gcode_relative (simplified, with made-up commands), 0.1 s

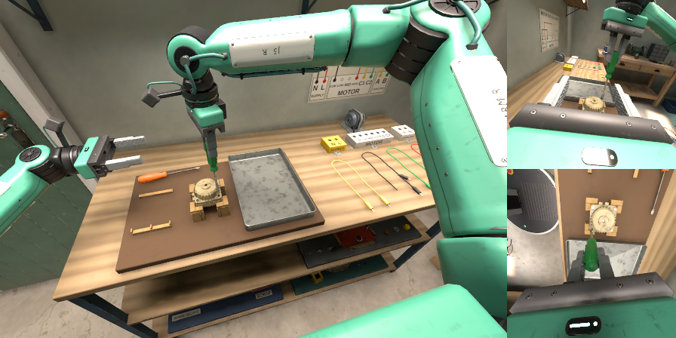R 549 -24 277, 0 0 -100, 97 24 0, 21. L 618 152 258, 0 -100 2, -100 0 0, 75. Base. Camera 136 -20 583, 71 -19 -68, -26 -97 0

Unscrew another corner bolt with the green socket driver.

T1 G91 G1 X0.5 Y0.0 Z0.2 A-0.1 B0.1 C-12.6 S0.0
